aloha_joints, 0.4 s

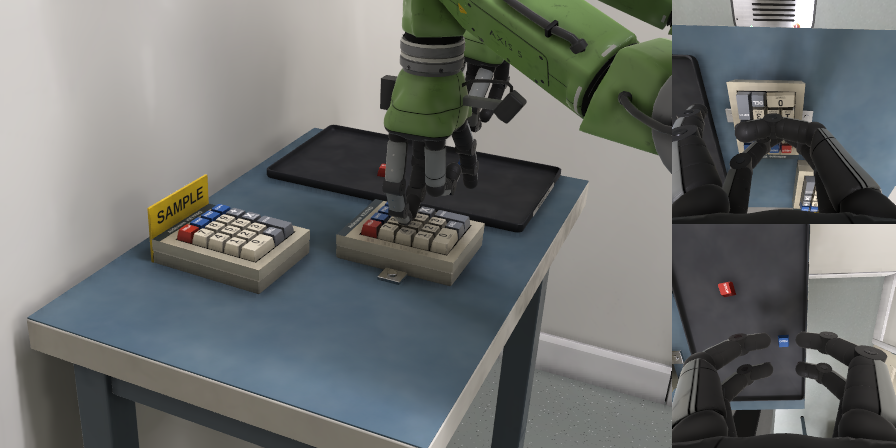R joints 3 -24 44 87 138 122 -135, 444 -215 61, 15 0 -99, -1 -100 0, 24, tips 18 -20 131, 18 20 131, -18 20 130, -18 -20 131. L joints -23 -16 36 89 124 143 57, 395 60 62, -2 0 -100, 1 100 0, 44, tips 18 -29 103, 18 -90 138, -18 -7 148, -18 7 148. Torso joints 819. Base. Camera 126 842 452, 38 -81 -44, -90 -44 2
[-0.407, -0.277, 0.628, 1.555, 2.172, 2.491, 0.994, 0.35, 0.018, -0.029, 0.103, 0.018, -0.090, 0.138, -0.018, -0.007, 0.148, -0.018, 0.007, 0.148, 0.054, -0.419, 0.763, 1.527, 2.412, 2.137, -2.354, 0.19, 0.018, -0.020, 0.131, 0.018, 0.020, 0.131, -0.018, 0.020, 0.130, -0.018, -0.020, 0.131, 0.819, 0.000, 0.000, 0.000]

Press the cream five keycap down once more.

[-0.441, -0.231, 0.554, 1.540, 2.229, 2.421, 1.081, 0.35, 0.018, -0.029, 0.103, 0.018, -0.090, 0.138, -0.018, -0.004, 0.147, -0.018, 0.004, 0.147, 0.053, -0.417, 0.761, 1.526, 2.413, 2.134, -2.352, 0.19, 0.018, -0.020, 0.131, 0.018, 0.020, 0.131, -0.018, 0.020, 0.130, -0.018, -0.021, 0.131, 0.819, 0.000, 0.000, 0.000]
